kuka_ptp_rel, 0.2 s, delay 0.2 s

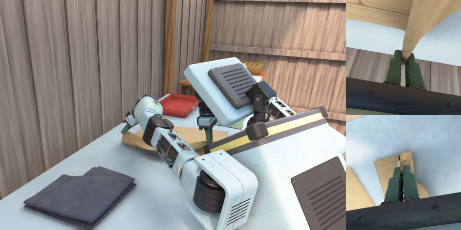R joints 146 18 -86 102 -64 101 -124, 427 -39 125, -13 -8 -99, -52 85 0, 4. L joints 136 0 -106 29 73 -71 65, 820 176 74, 53 33 -78, -52 86 1, 8. Torso joints 232. Base. Camera -372 726 636, 77 -54 -34, -57 -82 4

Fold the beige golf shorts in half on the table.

R: GRIP(0.0)
L: PTP_REL {A1 0.04, A2 0.08, A3 -0.01, A4 0.17, A5 -0.01, A6 -0.02, A7 0.09}
L: GRIP(5.8)
SET_base({forward 14.3, left -30.4, turn_left 0.71})
